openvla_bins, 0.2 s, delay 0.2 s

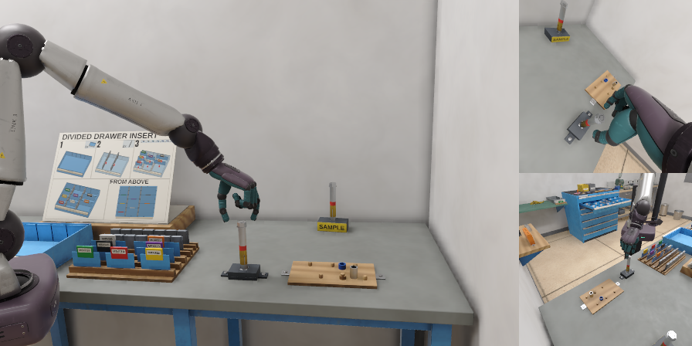R -45 101 1048, 3 98 21, 100 -4 4, 33, tips 16 13 125, 15 78 126, 6 44 74, -10 40 66, -22 39 60. Base. Camera 473, -4 -98 -21

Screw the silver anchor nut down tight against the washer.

128 130 128 126 85 119 57 128 127 127 128 127 127 128 128 128 128 128 128 128 128 128 128 128 128
